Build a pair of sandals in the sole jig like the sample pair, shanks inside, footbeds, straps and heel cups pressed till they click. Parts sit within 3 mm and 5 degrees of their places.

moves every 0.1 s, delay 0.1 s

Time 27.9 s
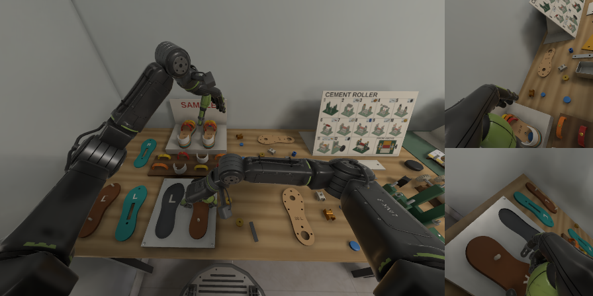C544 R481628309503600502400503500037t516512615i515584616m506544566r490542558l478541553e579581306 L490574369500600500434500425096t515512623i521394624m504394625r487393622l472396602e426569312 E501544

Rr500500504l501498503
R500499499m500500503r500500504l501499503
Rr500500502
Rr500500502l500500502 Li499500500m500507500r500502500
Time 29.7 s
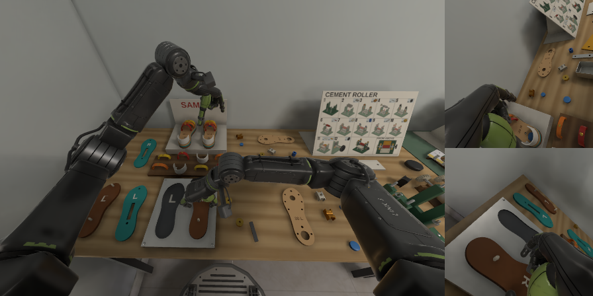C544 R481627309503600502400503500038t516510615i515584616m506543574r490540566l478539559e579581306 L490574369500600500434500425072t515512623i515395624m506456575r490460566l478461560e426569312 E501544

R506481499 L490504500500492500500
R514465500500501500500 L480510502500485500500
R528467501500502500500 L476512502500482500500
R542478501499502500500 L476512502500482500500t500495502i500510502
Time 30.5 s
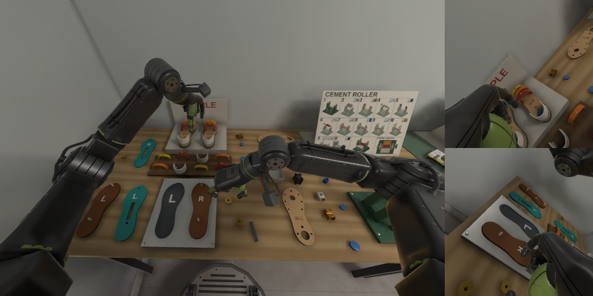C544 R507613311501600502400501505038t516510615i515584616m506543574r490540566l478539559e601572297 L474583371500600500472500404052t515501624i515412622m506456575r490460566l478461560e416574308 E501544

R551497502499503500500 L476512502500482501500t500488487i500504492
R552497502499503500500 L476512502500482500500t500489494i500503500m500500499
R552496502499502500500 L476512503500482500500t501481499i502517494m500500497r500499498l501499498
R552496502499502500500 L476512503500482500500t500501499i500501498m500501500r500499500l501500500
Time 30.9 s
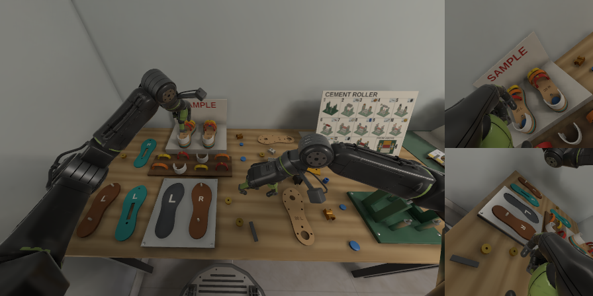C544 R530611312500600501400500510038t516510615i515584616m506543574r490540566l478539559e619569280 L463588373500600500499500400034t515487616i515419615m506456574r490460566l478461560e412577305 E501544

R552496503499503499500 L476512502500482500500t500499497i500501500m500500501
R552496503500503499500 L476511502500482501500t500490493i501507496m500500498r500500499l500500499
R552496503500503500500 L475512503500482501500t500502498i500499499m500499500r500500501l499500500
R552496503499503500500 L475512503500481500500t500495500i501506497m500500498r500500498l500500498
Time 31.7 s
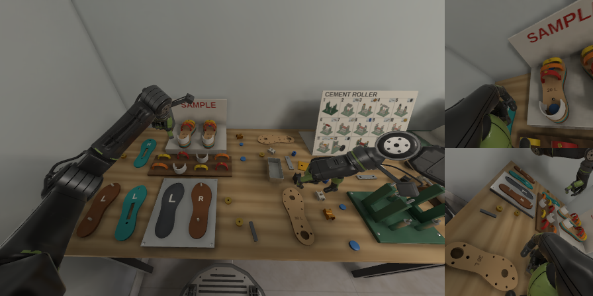C544 R575608315500600501402500519039t516510615i515584616m506543574r490540566l478539559e633559248 L442600376500600500553500415032t516486612i515421612m506456574r490460566l479461559e408582302 E501544

L475512503500482501500t500501499
L475512503500482500500
L475512502500482500500
L476512502500482500500
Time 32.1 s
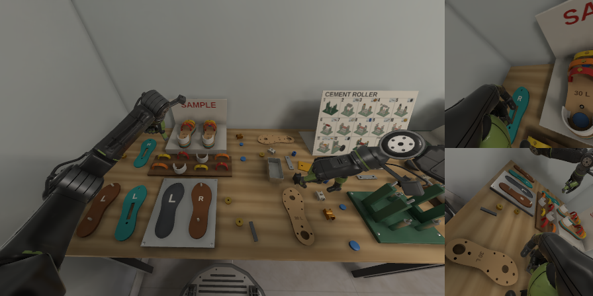C544 R576608315500600500402500519039t516510615i515584616m506543574r490540566l478539559e633559247 L431605377500600500574500433035t516487611i515419612m506456574r490460566l479461560e408583301 E501544

L476512502500482500500
L476512502500482500500
L476512502501482501500
L475512503501482501500
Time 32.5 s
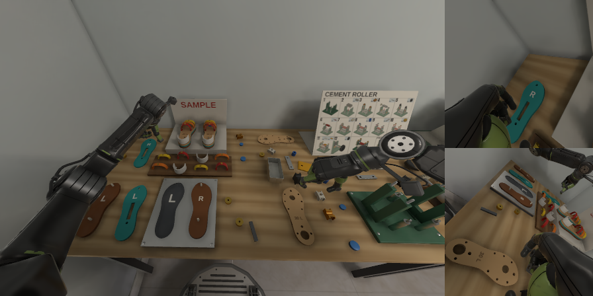C544 R576608315500600500402500519039t516510615i515584616m506543574r490540566l478539559e633559247 L421611379500600500589499455035t516487611i515419612m506456574r490460566l479461560e409584301 E501544

L475511503500482500500
L476511503500482500500
L476512503500482500500
L476513502501482500500
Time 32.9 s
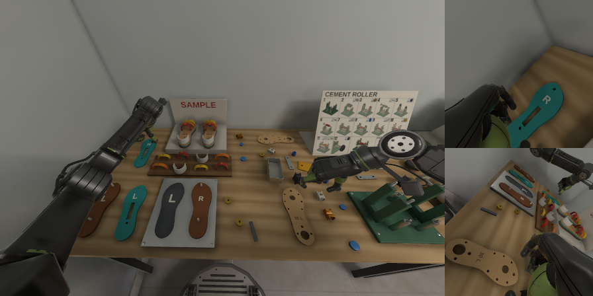C544 R576608315500600500402500519039t516510615i515584616m506543574r490540566l478539559e633559247 L410617380500600499598500482035t516487611i515419612m506456574r490460566l479461560e412584303 E501544

L483519501501487500500
L489524500500492501500
L495516500
L498505499
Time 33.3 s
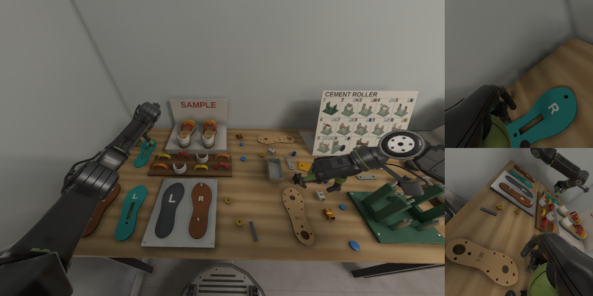C544 R576608315500600500402500519039t516510615i515584616m506543574r490540566l478539559e633559247 L404626381500600499600500499035t516487611i515419612m506456574r490460566l479461560e416584305 E501544

hold
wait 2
L499499499
R499499499 L499498499
R498499499
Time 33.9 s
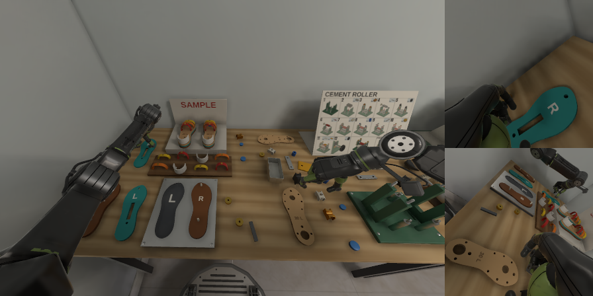C544 R576608315500600500402500519039t516510615i515584616m506543574r490540566l478539559e633559247 L403626381500600500600500499035t516487611i515419612m506456574r490460566l479461560e417585305 E501544

L499498499
hold
hold
L498513498500499500500e500501499
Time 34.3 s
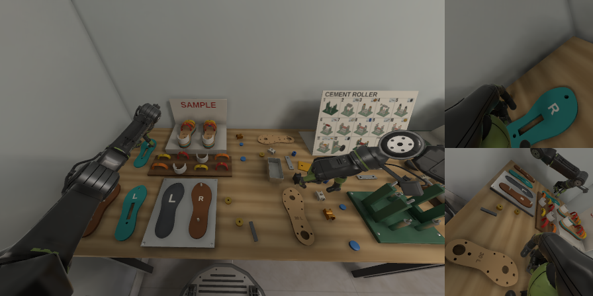C544 R576608315500600500402500519039t516510615i515584616m506543574r490540566l478539559e633559247 L403626381500600500600500499035t516487611i515419612m506456574r490460566l479461560e416584305 E501544

L498525498
L498524498
L500516499
L500506499
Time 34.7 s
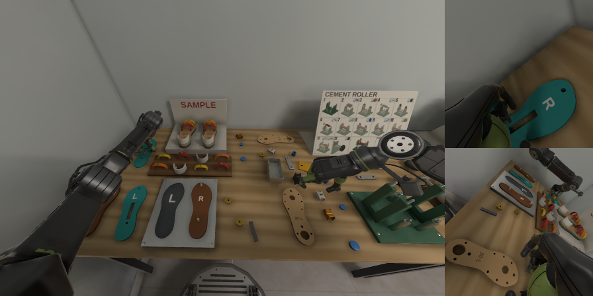C544 R576608315500600500402500519039t516510615i515584616m506543574r490540566l478539559e633559247 L403635381500600499600500500035t516487611i515419612m506456574r490460566l479461560e417586304 E501544

R500499499
hold
Lt501495496i501505496
hold
R499499499
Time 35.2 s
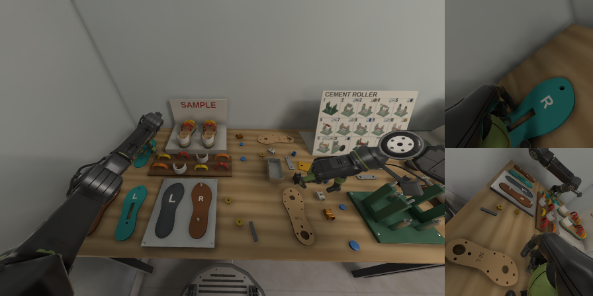C544 R576608315500600500402500519039t516510615i515584616m506543574r490540566l478539559e633559247 L403636381500600500600500500033t516486610i515420611m506456574r490460566l479461560e418587304 E501544

Lt499499500i500501500
Lt499495500i501506499m500500498r500500498l500500498
Lt500490499i502511498m500500497r500500497l501500497
Lt501488498i502513497m500500497
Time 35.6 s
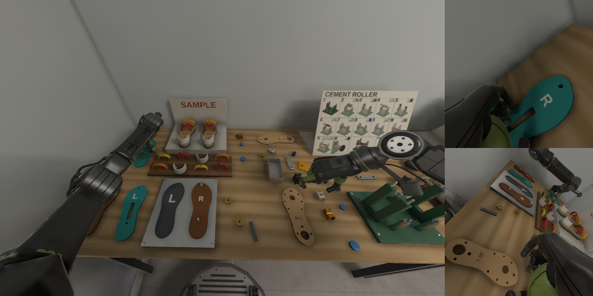C544 R576609315500600500402500519039t516510615i515584616m506543574r490540566l478539559e633559247 L403636381500600500600500500030t516484608i516422609m506456574r490460565l478461559e418587304 E501544

Lm500500497r500500497l501499497
Lm500500497r500500497
L499500499m500500497l500500498
Lm500500497r500500497l500500498
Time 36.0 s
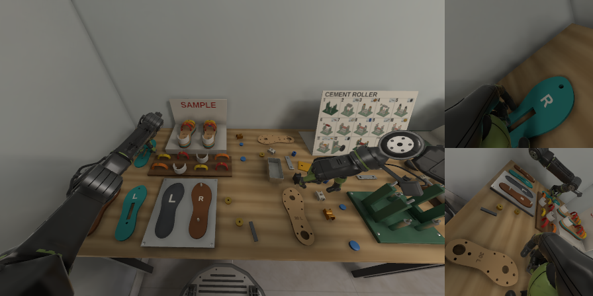C544 R576609315500600500402500519039t516510615i515584616m506543574r490540566l478539559e633559247 L403636381500600500600500500030t516484608i516422609m506456570r490460561l479460555e418587304 E501544

hold
Lm500500497r500499497l500499498
L500499499
L500497499m500500497l500499498
L499490499m500499498r499499499
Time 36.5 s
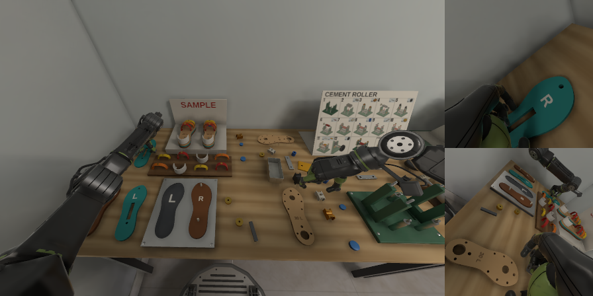C544 R576609315500600500402500519039t516510615i515584616m506543574r490540566l478539559e633559247 L403636381500600500600500500030t516484608i516422609m506456565r490459558l479459553e418587304 E501544

L499481499
L499471499
L499461499m500499499r500499499l500499499
L499466499
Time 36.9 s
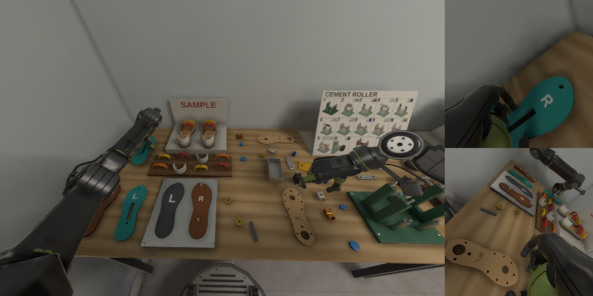C544 R576609315500600500402500519039t516510615i515584616m506543574r490540566l478539559e633559247 L403628381500600500600500500030t516484608i516422609m506455563r490458557l478459551e416585304 E501544

L500483499
hold
hold
hold
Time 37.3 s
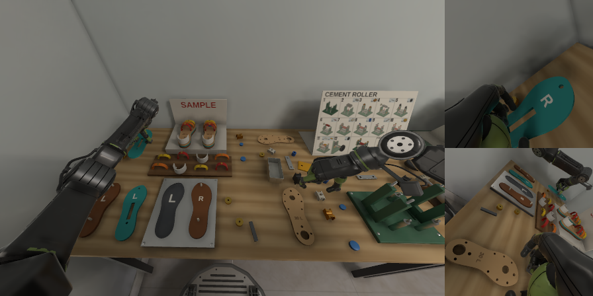C544 R576609315500600500402500519039t516510615i515584616m506543574r490540566l478539559e633559247 L403620381500600500600500500031t516484608i516422609m506454563r490458556l478458551e415582305 E501544

B499498502
B498492507
B496482515
B494472523
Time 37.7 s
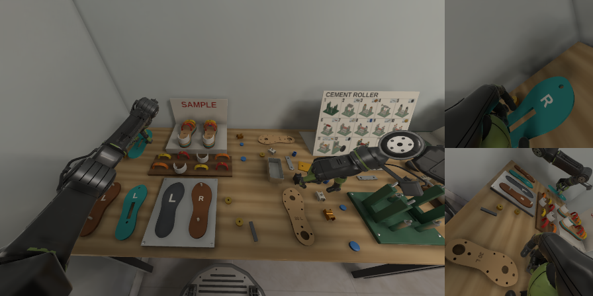C544 R576608315500600500402500519039t516510615i515584616m506543574r490540566l478539559e634559247 L403620380500600499600500500031t516484608i516422609m506454563r490458556l478458551e416582305 E501544

B492464530
B490457536
B489451541
B488446546
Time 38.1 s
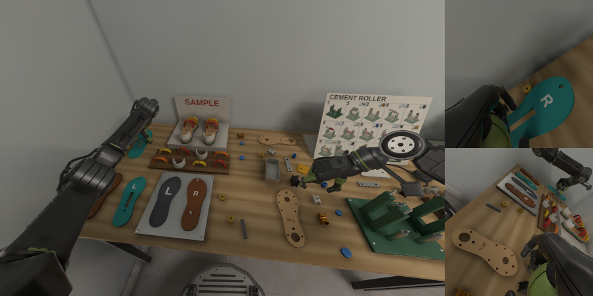C544 R576608315500600500402500519039t516510615i515584616m506543574r490540566l478539559e634559247 L403620380500600500600500500031t516484608i516422609m506454563r490458556l478458551e416582305 E501544

B488441549
B487439550
B487439551
B487440551
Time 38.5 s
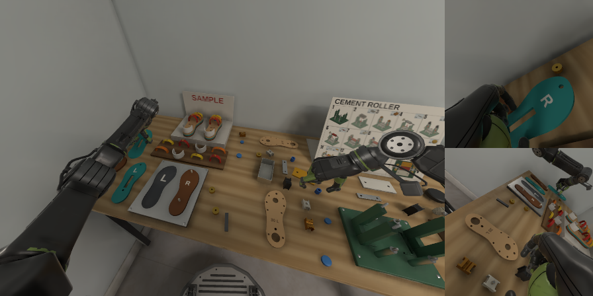C544 R576608315500600500402500519039t516510615i515584616m506543574r490540566l478539559e633559247 L403620381500600500600500500031t516484608i516422609m506454563r490458556l478458551e415582306 E501544

B488441550
B489445546
B490451541
B490457537
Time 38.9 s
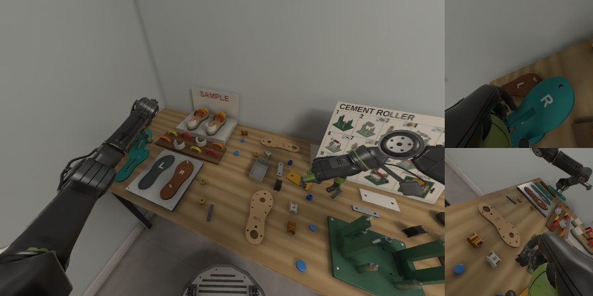C544 R576609316500600500402500519039t516510615i515584616m506543574r490540566l478539559e632559248 L403620381499600500600501500031t516484608i516422609m506454563r490458556l478458551e415582306 E501544

B491464531
B493472523
B496481516
B498491508
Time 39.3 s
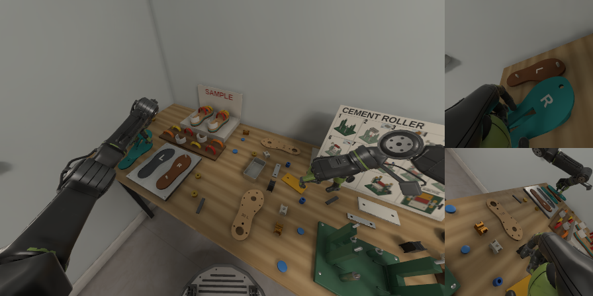C544 R575609315500600500402500519039t516510615i515584616m506543574r490540566l478539559e632559248 L402620381500600500600500500031t516484608i516422609m506454563r490458556l478458551e414582306 E501544

hold
hold
hold
hold
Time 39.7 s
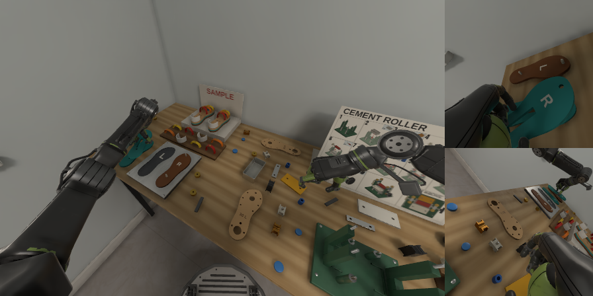C544 R575608315500600500402500519039t516510615i515584616m506543574r490540566l478539559e633559247 L402620381500600499600500500031t516484608i516422609m506454563r490458556l478458551e415582305 E501544

hold
hold
hold
hold
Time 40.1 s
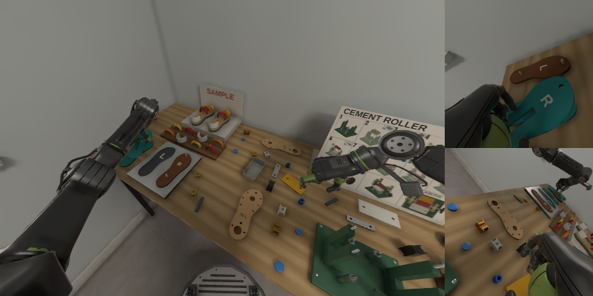C544 R576609315500600500402500519039t516510615i515584616m506543574r490540566l478539559e633559247 L403620381500600500600500500031t516484608i516422609m506454563r490458556l478458551e415582305 E501544

L499477499
L500455499
L501453498
L503462496500501500500e496481504
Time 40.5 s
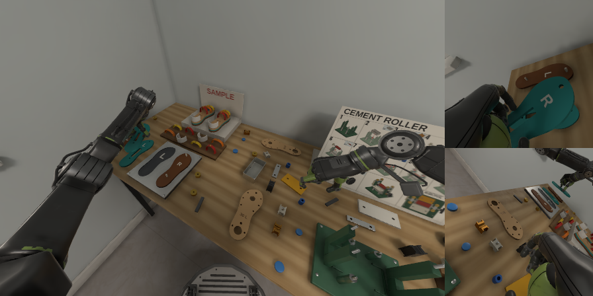C544 R576609315500600500402500519039t516510615i515584616m506543574r490540566l478539559e633559247 L403608381500600500600500500031t516484608i516422609m506454563r490458556l478458551e415578306 E501544

L505466496500503500500e487470502
L511471492500504500500e478462496
L516479486500506500500e476463493
L520484483499507499500e480468491
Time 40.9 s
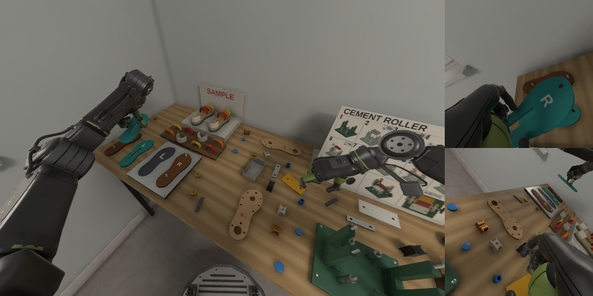C544 R576609315500600500402500519039t516510615i515584616m506543574r490540566l478539559e633559247 L407595378499600500600501495031t516484608i516422609m506454563r490458556l478458551e409566307 E501544

L527486480499509499500e484472493
Re500500501 L536489474500513499500e487477492
L542492470500515499500e490479493
L543493469499515499500e496481496
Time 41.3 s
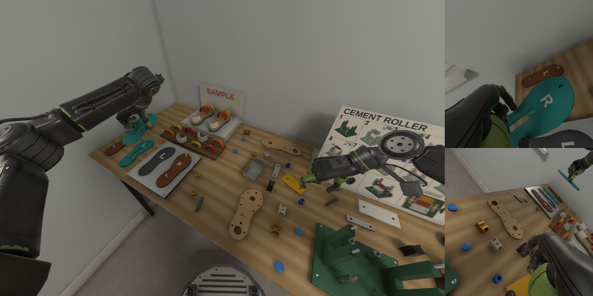C544 R576608315500600500402500519039t516510615i515584616m506543574r490540566l478539559e633559247 L421589369499600501598501479031t516484608i516422609m506454563r490458556l478458551e401553303 E501544

L544493469499515499500e499484498
L544494470499515499500e504483501
L540505474500514499500e505482501
L533523478500512499500e507485502
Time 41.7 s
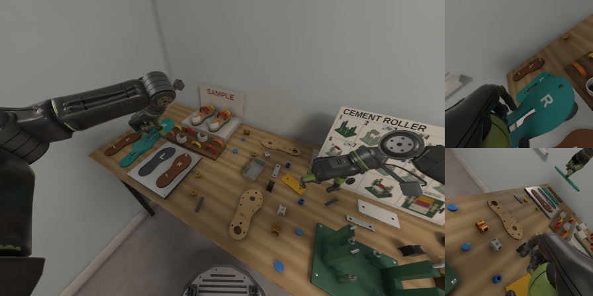C544 R576609315500600500402500519039t516510615i515584616m506543574r490540566l478539559e633559247 L440588356499600500591501457031t516484608i516422609m506454563r490458556l478458551e400546302 E501544

L521538485499508499500e508489503
L509547492e505503504
L501550497e503517505
L499551499e504523506
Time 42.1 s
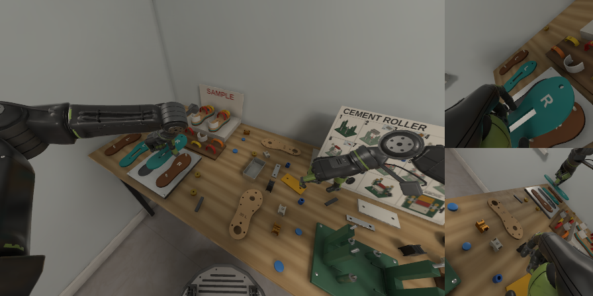C544 R576609315500600500402500519039t516510615i515584616m506543574r490540566l478539559e633559247 L447605351500600500586500449031t516484608i516422609m506454563r490458556l478458551e403542303 E501544

L499543499e504521505
L500531499e503514503
L500517499e502510502
L499505499e499505500
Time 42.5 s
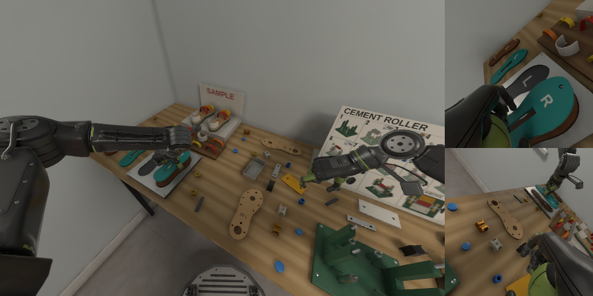C544 R576608315500600500402500519039t516510615i515584616m506543574r490540566l478539559e633559247 L447622351500600500586500449031t516484608i516422609m506454563r490458556l478458551e405550305 E501544

Le500501500
hold
hold
L499500498500501499500
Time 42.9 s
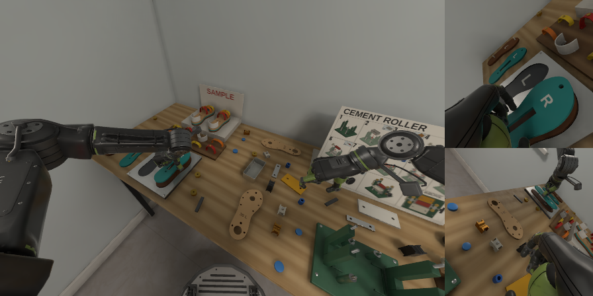C544 R576609315500600500402500519039t516510615i515584616m506543574r490540566l478539559e633559247 L447623351500600500586500449031t516484608i516422609m506454563r490458556l478458551e405552305 E501544

L498504498501502499500
L497506498501502500500
L498505498
L499504499500500500500
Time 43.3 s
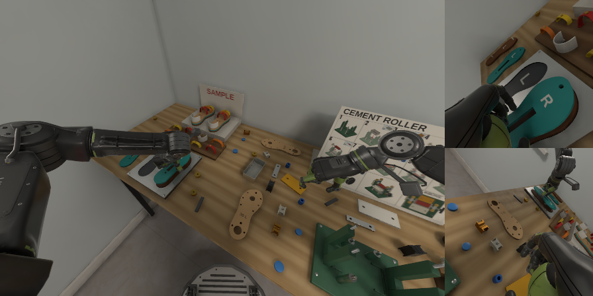C544 R576609315500600500402500519039t516510615i515584616m506543574r490540566l478539559e633559247 L447625350500600500585500447031t516484608i516422609m506454563r490458556l478458551e404553305 E501544

L500503500500498500500
L500502500500499500500
L499501499500502500500
L499502499
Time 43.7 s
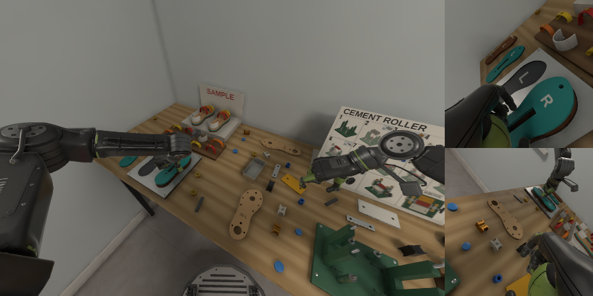C544 R576609315500600500402500519039t516510615i515584616m506543574r490540566l478539559e633559247 L447627351500600500585500448031t516484608i516422609m506454563r490458556l478458551e404554305 E501544

L499504499
L499506499
L499505499i502512496r500499500
L499502499t500494499i500506498
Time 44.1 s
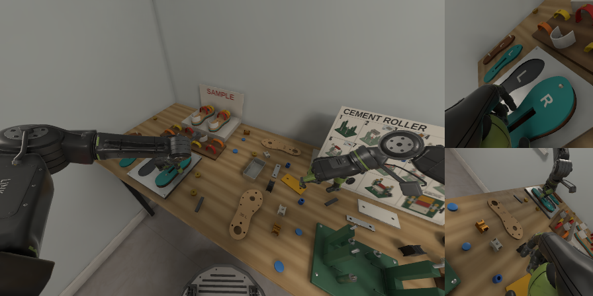C544 R576609315500600500402500519039t516510615i515584616m506543574r490540566l478539559e633559247 L447629351500600500585500447031t516484608i516422609m506454563r490458556l478458551e404555305 E501544

Lt500500501i500500501r500501500
L499496499t500502503i500498504r500501500
L499492499t500504506i500496507
L499488499i500496505m500501502r500500502l500501501
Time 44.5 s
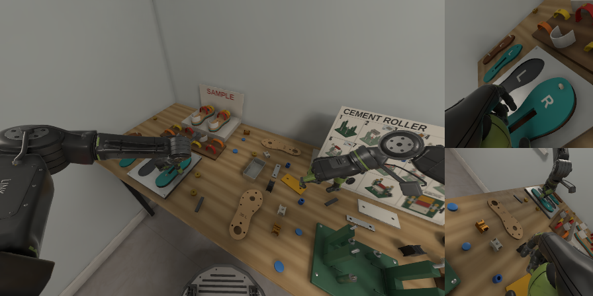C544 R576609315500600500402500519039t516510615i515584616m506543574r490540566l478539559e633559247 L447629351500600500585500447032t516485610i516421612m506454563r490458556l478458550e404555305 E501544

Re500500502 L499486499t499503503m500501505r500501504l500501503e500491500
L500489499t499502501i500499500m500500506r500503504l501502506
Li499499500m500500506r500501506l501501504
Lm500500506l501502504
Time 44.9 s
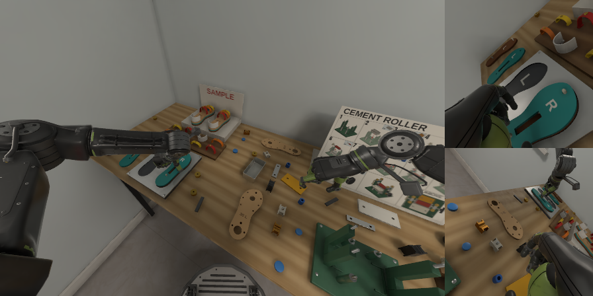C544 R576608315500600500402500519039t516510615i515584616m506543574r490540566l478539559e633559247 L447624351500600500585500447038t515489615i516418616m506455568r490460560l478460555e404552305 E501544

Lm500501505l501502503
L499499499i500499500r500500502
R502497499500503500500 L496488491500501500500r500500502l500500502
R507494500500507500500 L491472477500503500500r500500502
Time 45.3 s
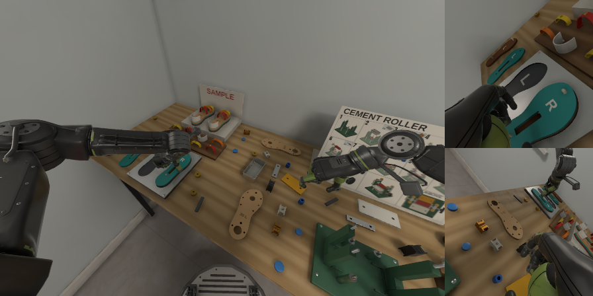C544 R576608315500600500402500519039t516510615i515584616m506543574r490540566l478539559e633559247 L447624350500600500585500447038t515490615i515417616m506456574r490460564l479462558e404552305 E501544

R512497500500512500500 L487461468500505500500m500500501
R516504500500515500500i500499499 L486459466500505500500e473479477
R518510500500517500500t501511492i502488492 L487459466500505500500e476478476
R519512501500518499500t501512492i502488492 L488459466499506500500
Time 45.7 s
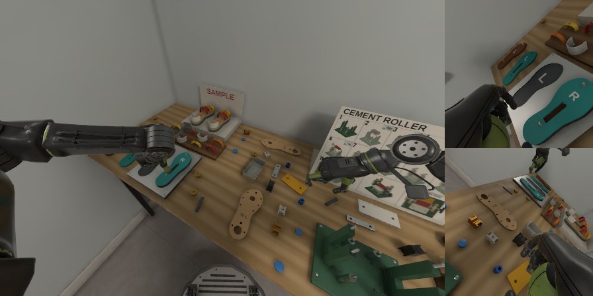C544 R582609316500600500407500537038t516510615i515583616m506543574r490540566l478539559e634557242 L442608337500600501581500441038t515490615i515416616m506456574r490460566l479461559e394545297 E501544

R519512501500518499500t501510493i501490494 L487459467499506500500e479477471
R519510502501518500500t501505497i501493498 L486459467499505500500e481472468
R519511501501517500500t501507499i501494499 L487459466499505500500e483472466
R519511501500517499500t500503500i500499499 L487459466499505500500e483478464
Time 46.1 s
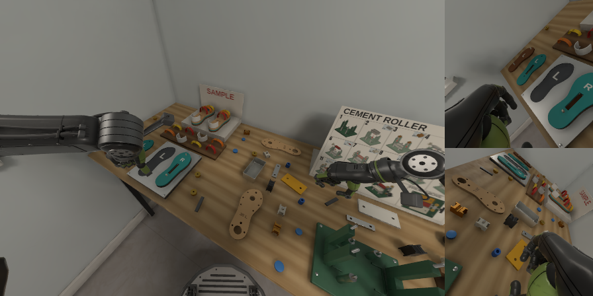C544 R591615317500600500421500561018t517523606i517569608m506543574r490540566l478539559e634554235 L437590323501600501575500434038t515490615i515416616m506456574r490460566l479461559e384535284 E501544

R518511501500518499500t500503499i501494498m500500499r500500499l500500499 L487459467499505500500e484482462
R518511501500518500500t500501500i500498500m500500501r500500501l501500500 L487460467499505501500e485488463
R518511501501518500500t500502500 L487459466499506501500e487492462
R519511501500518499500t500504499i500496499m500501500r500500499 L487459467499506500500e488496463
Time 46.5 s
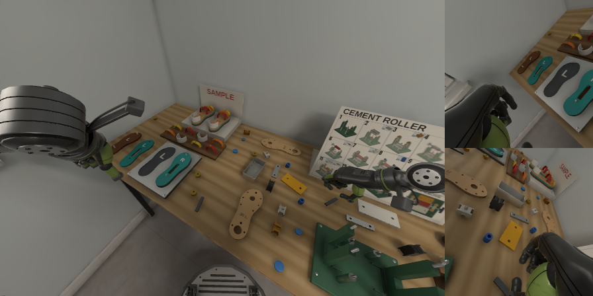C544 R600620318500600500440500580012t517527606i518565607m506543574r490540566l479539559e634552231 L431572308500600501570500428038t515490615i515416616m506456574r490460566l479461559e377527268 E501544

R516510502500515499500t501511496i502489495m500500497r500500497l500500498 L488461469499505500500e490500469
R513512502500511499500t501503499i501497499m500501500r500500499l499500500 L489465472499504500500e493501475
R509512501500508500500t500497501i499505502m500500501r500500501l500500501 L491470477499504500500e495497475
R504506501500505500500 L495482487e498495482
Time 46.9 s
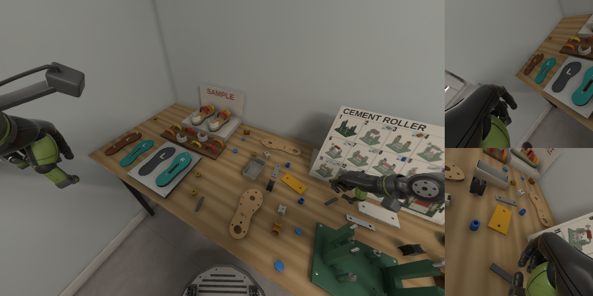C544 R606625318500600500458500591003t518534604i519559605m506543573r490540564l478539558e634551229 L427556295500600501564500423038t515490615i515416616m506456574r490460566l479461559e373527254 E501544

R501502500m500500501 L498493495
L499499500
hold
hold
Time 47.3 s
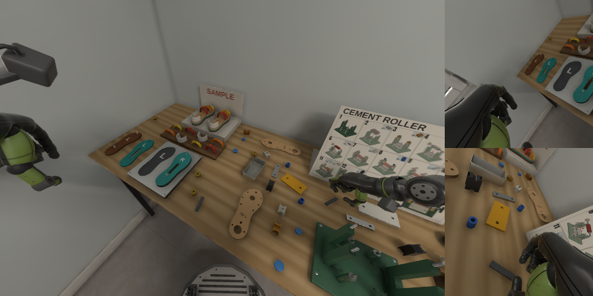C544 R607627318500600500461500592011t517528606i517566608m506544574r490540566l479539560e634551229 L426553293500600500563500422038t515490615i515416616m506456574r490460566l479461559e372525250 E501544

hold
R500499501
L499500501
L499500502
hold
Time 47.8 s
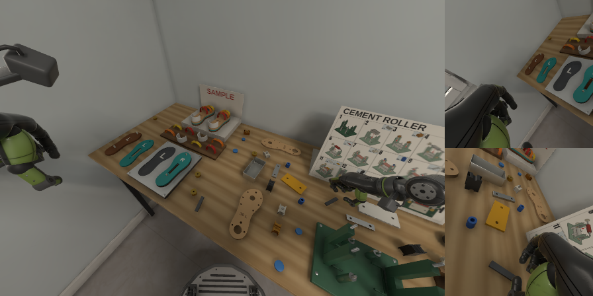C544 R607627319500600500461500592011t517528606i517566608m506544574r490540566l479539560e634551229 L426553293500600500563500422038t515490615i515416616m506456574r490460566l479461559e372525250 E501544

hold
hold
R495508499
R491517499
R492519499
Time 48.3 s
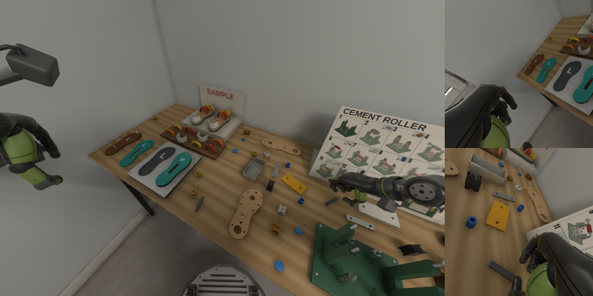C544 R607628319500600500461500592011t517528606i517566608m506544574r490540566l479539560e634551230 L426553293500600500563500422038t515490615i515416616m506456574r490460566l479461559e372525250 E501544

R496516499
R499512500
R499509500
hold
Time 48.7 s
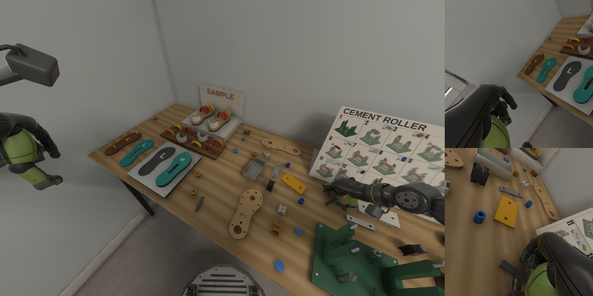C544 R605635318500600499461501592011t517528606i517566608m506544574r490540566l479539560e634553233 L426553293500600500563500422038t515490615i515416616m506456574r490460566l479461559e372525250 E501544

R500500500
hold
Rt500504500i500495500
hold
Rt500504500
